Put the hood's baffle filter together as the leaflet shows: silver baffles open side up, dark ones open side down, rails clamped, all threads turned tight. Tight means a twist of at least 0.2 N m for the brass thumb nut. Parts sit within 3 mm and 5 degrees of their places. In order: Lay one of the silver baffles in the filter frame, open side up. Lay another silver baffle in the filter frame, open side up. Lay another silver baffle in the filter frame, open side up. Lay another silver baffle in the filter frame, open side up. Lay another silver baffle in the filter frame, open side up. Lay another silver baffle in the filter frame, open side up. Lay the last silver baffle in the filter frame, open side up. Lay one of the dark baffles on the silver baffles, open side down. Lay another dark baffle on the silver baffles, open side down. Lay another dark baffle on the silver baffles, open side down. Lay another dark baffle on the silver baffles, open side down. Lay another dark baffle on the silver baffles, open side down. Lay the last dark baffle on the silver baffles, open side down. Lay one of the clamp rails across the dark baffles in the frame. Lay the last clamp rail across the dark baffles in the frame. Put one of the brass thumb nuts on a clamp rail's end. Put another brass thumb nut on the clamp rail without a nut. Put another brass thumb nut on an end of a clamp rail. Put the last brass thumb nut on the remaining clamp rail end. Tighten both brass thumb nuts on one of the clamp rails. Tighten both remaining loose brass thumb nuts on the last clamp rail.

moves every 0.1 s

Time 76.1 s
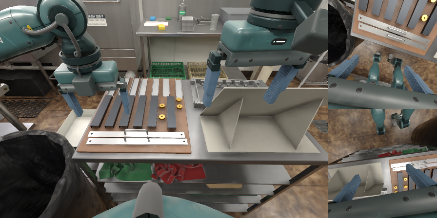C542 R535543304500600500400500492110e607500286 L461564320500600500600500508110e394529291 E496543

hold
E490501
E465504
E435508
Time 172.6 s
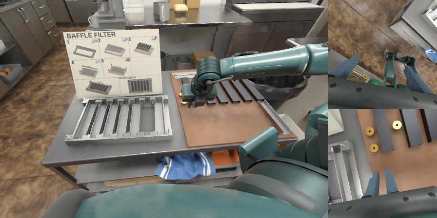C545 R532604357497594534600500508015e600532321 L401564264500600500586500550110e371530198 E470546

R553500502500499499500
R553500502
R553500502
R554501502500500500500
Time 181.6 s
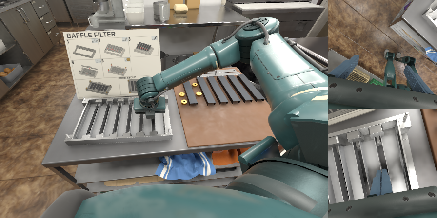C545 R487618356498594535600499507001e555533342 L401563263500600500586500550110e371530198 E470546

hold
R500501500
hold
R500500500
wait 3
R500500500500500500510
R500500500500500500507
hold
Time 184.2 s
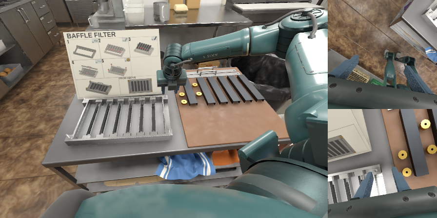C545 R509604381497594534600500509045e575528336 L401564264500600500586500550110e371530197 E470546

R535500541
R535500541
R534500540501499500500e507502497
R531500537
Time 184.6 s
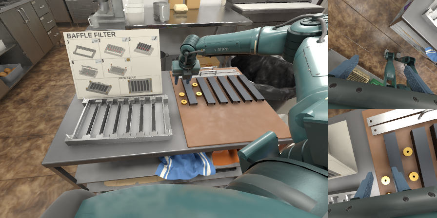C545 R524604399496594534599500510045e580530334 L401564263500600500586500550110e371530197 E470546

R525499530
R517499520
R508500509
R503500503
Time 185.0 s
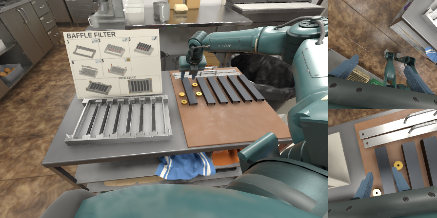C545 R530604406496594534599500511045e580531334 L401564264500600500586500550110e371530197 E470546

hold
hold
R502509492
R504517484
R505523483
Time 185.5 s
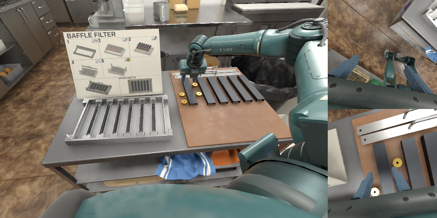C545 R531607403496594534599500511045e583532333 L401564264500600500586500550110e371530197 E470546

R504524488
R502522494
R501519498
R500510500
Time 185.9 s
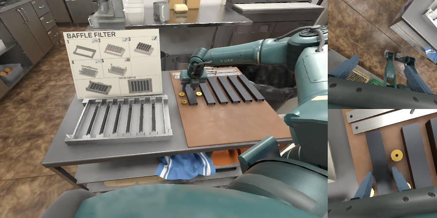C545 R532617399497594534599500510045e583535333 L401564264500600500586500550110e371530197 E470546

hold
hold
R500500500500499500460
R500500500500499500460
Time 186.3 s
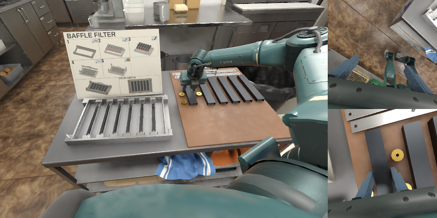C545 R532618399496594534599500511037e583536333 L401564264500600500586500550110e371530197 E470546

R500500500500500500460
hold
R500498500
R500488500
R500476500e503489498
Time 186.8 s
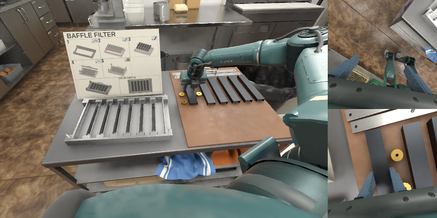C545 R532616399496594534599500511035e584535333 L401564263500600500586500550110e371530197 E470546

R500473500
R500477500
R500487500
R500496500
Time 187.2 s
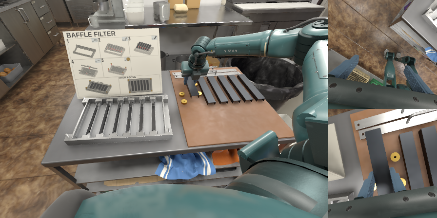C545 R532606399496594534599500511035e585531332 L401563264500600500586500550110e371530198 E470546

hold
hold
R498495488
R495491475
R491491462
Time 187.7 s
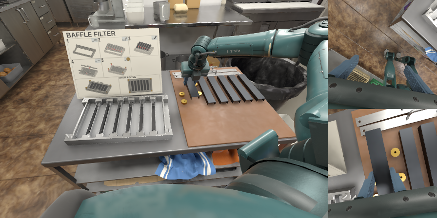C545 R531604394496594534599500511035e588530330 L401563264500600500586500550110e371530198 E470546

R487493455
R477497458499501500500
R466499465
R456501474e472492517
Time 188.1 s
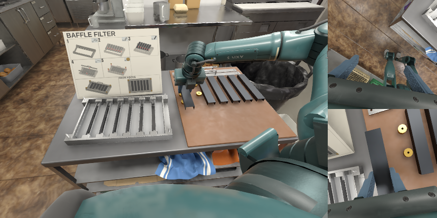C545 R521602376496594534599500510035e589529329 L401563264500600500586500550110e371530198 E470546

R451500482e460492521
R449500487500501500500e456493520
R448500489e452497518
R448500491e453497514
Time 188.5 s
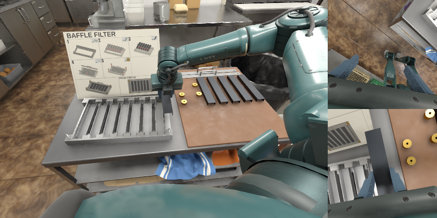C545 R499603370497594534600499509035e570527338 L401563263500600500586500550110e371530197 E470546

R448500491
R448499491
R448499491
R449500491500501500500
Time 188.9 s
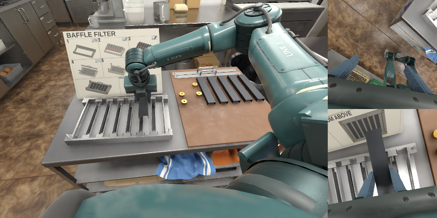C545 R477602366498594534600499509035e549527341 L401563264500600500586500550110e371530198 E470546

R448500491
R447500491e451504494
R448499491500500501500e450502490
R449499491
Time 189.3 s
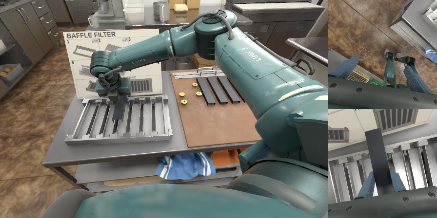C545 R454603363498594534600499508035e526529339 L401563264500600500586500550110e371530197 E470546

R449500492
R449500492
R453502491500501500500
R466507494
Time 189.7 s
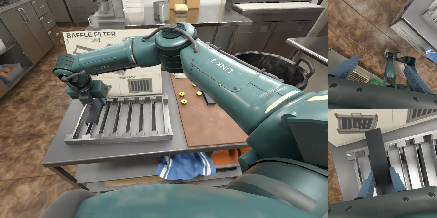C545 R432603359498594533600499507035e505534330 L401563264500600500586500550110e371530198 E470546

R480512497
R492509500
R498503501
hold
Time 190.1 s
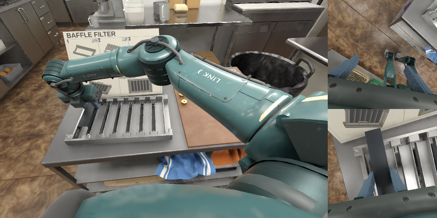C545 R426606358498594534600500507035e499537325 L401563264500600500586500550110e371530198 E470546

hold
R501501495501500500500
R501503490502500500500
R501504489503500500500
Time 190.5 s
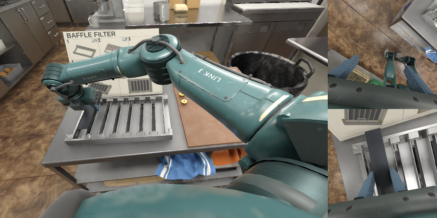C545 R427607355498593536600499507035e499537326 L401563264500600500586500550110e371530198 E470546

R501505490503500500500
R500506493503500500500
R500507496503500500500
R500507496
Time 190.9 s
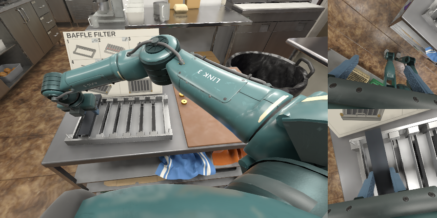C545 R427610353498592540600499507035e499537326 L401563263500600500586500550110e371530198 E470546

R500507496
R500507497498500500500
R500508499497500500500
R500508500497500500500
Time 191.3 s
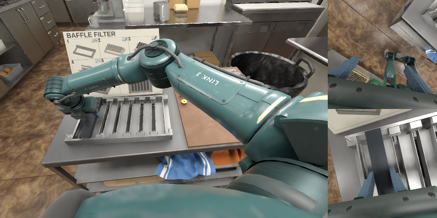C545 R427613352498593537600499507035e499539325 L401563263500600500586500550110e371530197 E470546

R500507501497500500500
R500506501497500500500
R500505501
R500502500
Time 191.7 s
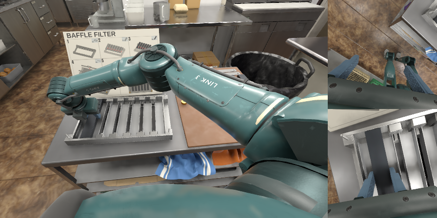C545 R427616352498594535600500507035e499541325 L401563264500600500586500550110e371530198 E470546

hold
hold
R500501500499500500510
R500501500499500500505
hold
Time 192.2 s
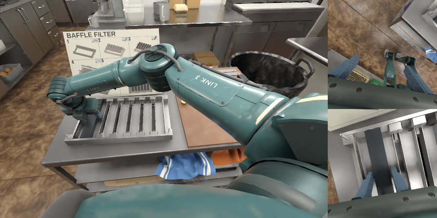C545 R427616352498594534600500507040e499542325 L401563264500600500586500550110e371530198 E470546

hold
R500499500
R500495500
R500489500
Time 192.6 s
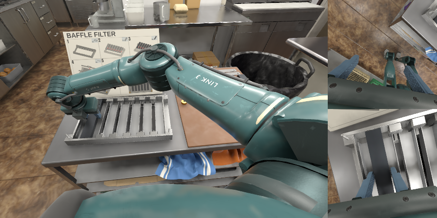C545 R427614352498594534600500507040e499541325 L401563264500600500586500550110e371530198 E470546

R500483500
R502480501500500500506
R508478504
R516480507
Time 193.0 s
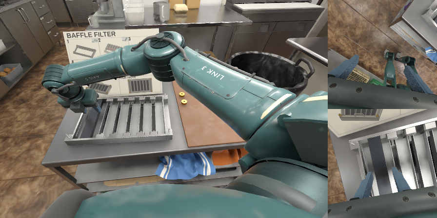C545 R429606353498594534600500507046e502536327 L401563264500600500586500550110e371530198 E470546

R530487514
R542496519500499500500
R549499522
R550500522
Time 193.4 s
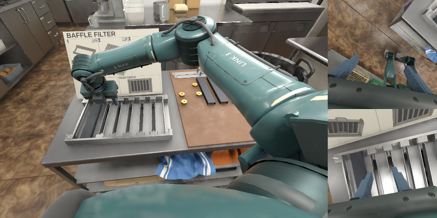C545 R448603361497594534600500508046e518531336 L401563263500600500586500550110e371530197 E470546

R549500521e544493514
R548501521e543493510
R548500522e545495507
R548500522500499499500e544496504
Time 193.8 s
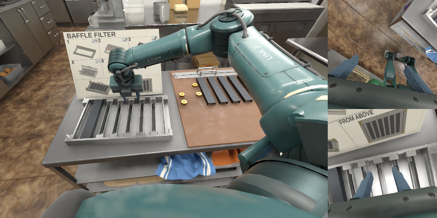C545 R469604371497594534600500508046e538529341 L401564263500600500586500550110e371530197 E470546

R549500521
R549500522
R548500522500500500500
R548500522
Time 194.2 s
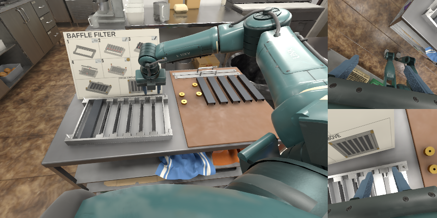C545 R490603380497594534600500509046e557528341 L401563264500600500586500550110e371530197 E470546

R549500521
R549500521e535500491
R548500522e534500489
R548500522500499500500e532502488
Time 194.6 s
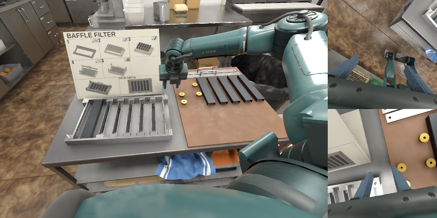C545 R511604389497594534600500509046e574529337 L401563264500600500586500550110e371530197 E470546

R549500521e529503488
R549500521
R548500521
R549500522
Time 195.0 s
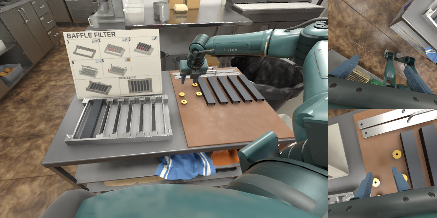C545 R533604399496594534599500510046e586531331 L401563264500600500586500550110e371530197 E470546

R548500521
R545500520
R537500516
R526500511
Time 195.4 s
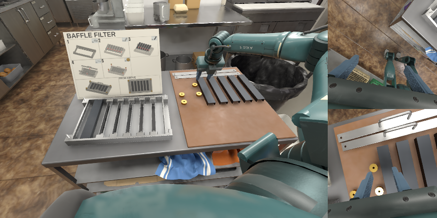C545 R550604406496594534599500510046e592533328 L401563263500600500586500550110e371530197 E470546

R513500506
hold
hold
hold
R500508491500499500500
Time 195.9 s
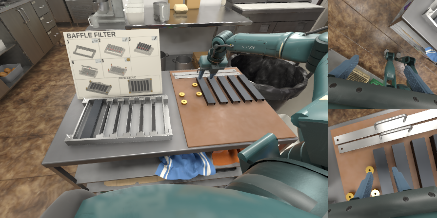C545 R552604407496594534599500510046e593533327 L401563264500600500586500550110e371530197 E470546

R501518483
R502523482
R501523487e503503497
R500523492e499502501
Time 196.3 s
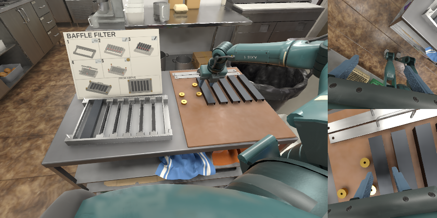C545 R553613401496594534599500511046e596535325 L401563264500600500586500550110e371530197 E470546

R499519497
R500511500
hold
R500500500
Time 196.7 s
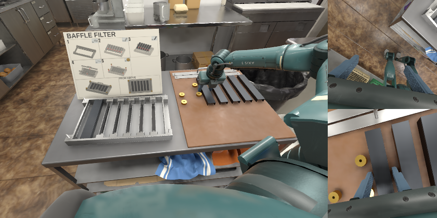C545 R553618400496594534599500511046e595536326 L401564264500600500586500550110e371530197 E470546

R500500500500500500460
R500500500500500500460
R500500500500500500460
R500500500500500500464
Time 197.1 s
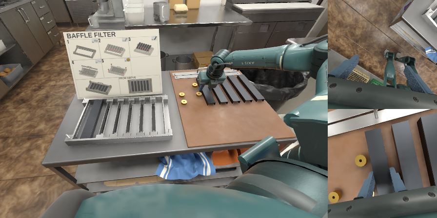C545 R553618400496594534599500511036e595536326 L401564264500600500586500550110e371530197 E470546

R500498500
R500488500
R500476500
R500473499
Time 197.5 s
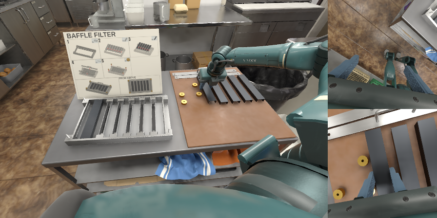C545 R553613400496594534599500511035e596535325 L401564263500600500586500550110e371530197 E470546

R500477500
R500487500
hold
hold
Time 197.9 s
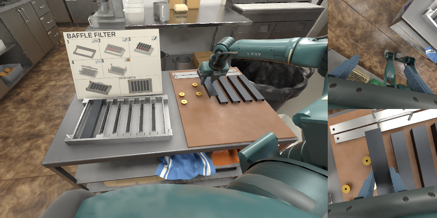C545 R553607400496594534599500511035e597534323 L401564264500600500586500550110e371530197 E470546

hold
R491495492
R481491482
R472490474
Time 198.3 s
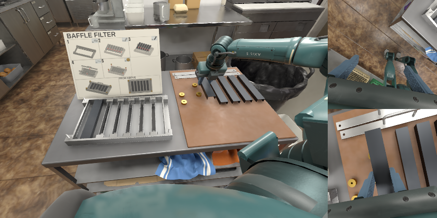C545 R547604395496594534599500511035e598534323 L401564264500600500586500550110e371530197 E470546

R466493468
R462496466500501500500e493493505
R459498466e489493509
R456500471e480495515
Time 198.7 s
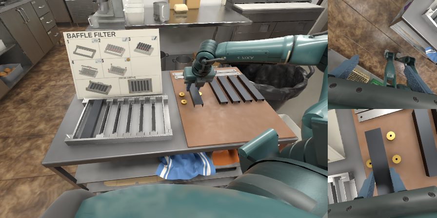C545 R530602380496594535600500510035e596532325 L401563264500600500586500550110e371530198 E470546

R453501476
R450500481
R449500483499501500500
R449500486
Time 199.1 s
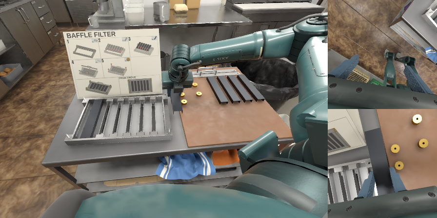C545 R509602372497594534600500509035e582530334 L401563264500600500586500550110e371530198 E470546

R448500489e454493518
R448500490
R448499490
R449500490500501500500
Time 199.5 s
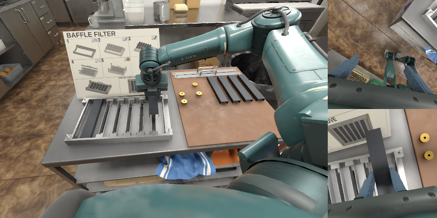C545 R486602368498594534600499509035e561528340 L401563264500600500586500550110e371530198 E470546

R448500491
R448499491
R449499490
R448499490e451503495
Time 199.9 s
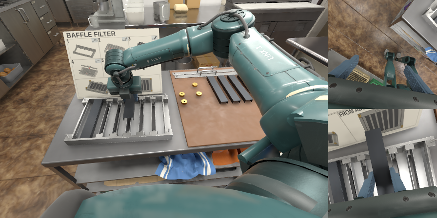C545 R463602364498594534600499508035e539529341 L401563264500600500586500550110e371530198 E470546

R449500490e450502491
R449500491
R453503491500501500500
R466507494
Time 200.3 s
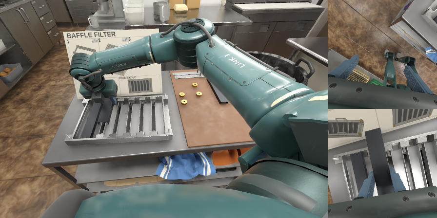C545 R442603360499594533600499507035e517532336 L401563263500600500586500550110e371530197 E470546

R479512496
R491509499
hold
hold
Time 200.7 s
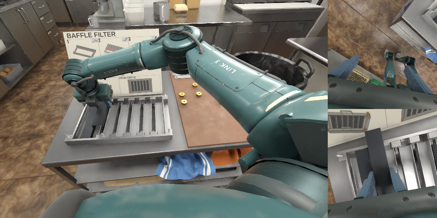C545 R439606359498594534600499507035e511535333 L401563264500600500586500550110e371530197 E470546

R501500500
R501500499
R501502494502500500500
R501503489503500500500
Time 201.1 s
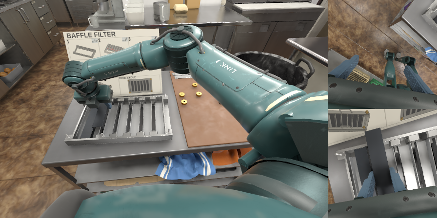C545 R439607358498593536600499507035e512535334 L401563264500600500586500550110e371530197 E470546

R501504487
R501505489502500500500
R501506493503500500500
R500507496503500500500
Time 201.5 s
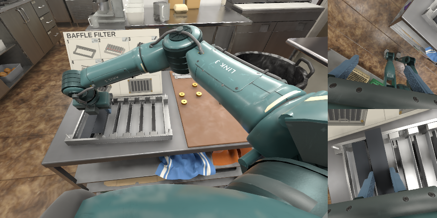C545 R439609354498592539600499507035e511535333 L401563264500600500586500550110e371530197 E470546

R500508497
R500508496
R500507498499500500500
R500507499498500500500
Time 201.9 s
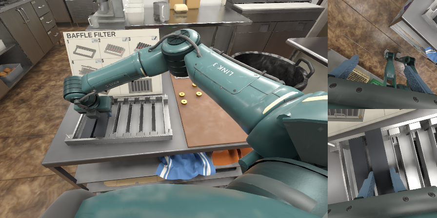C545 R440613353499592539600499507035e511537333 L401563263500600500586500550110e371530197 E470546

R500507500497500500500
R500507500496500500500
R500506500497500500500
R500505500498500500500
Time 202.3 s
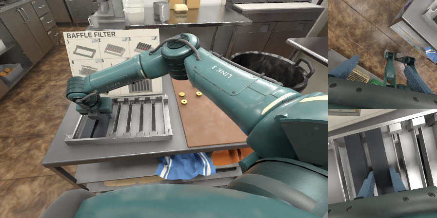C545 R439616353498594535600499507035e511539333 L401563263500600500586500550110e371530197 E470546

hold
hold
R501501500500500500510
R501501500500500500505
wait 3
